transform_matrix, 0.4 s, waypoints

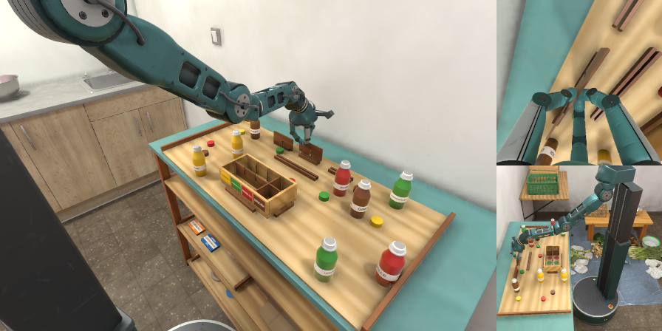R 704 -93 84, 18 -6 -98, -93 32 -19, 0, tips 0 -12 153, 6 3 152, -6 3 152. Base. Camera -132 -376 577, 69 45 -57, 52 -85 -4
matrix: -0.328 -0.928 0.177 0.704 -0.945 0.323 -0.058 -0.093 -0.004 -0.186 -0.983 0.084; gripper: 0.000; thumb: 0.000 -0.012 0.153; index: 0.006 0.003 0.152; middle: -0.006 0.003 0.152
base: 0.000 0.000 0.000

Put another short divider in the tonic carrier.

matrix: -0.602 -0.792 0.096 0.674 -0.797 0.592 -0.119 -0.126 0.037 -0.148 -0.988 0.142; gripper: 0.005; thumb: 0.000 0.003 0.145; index: -0.013 -0.007 0.139; middle: 0.012 -0.006 0.139
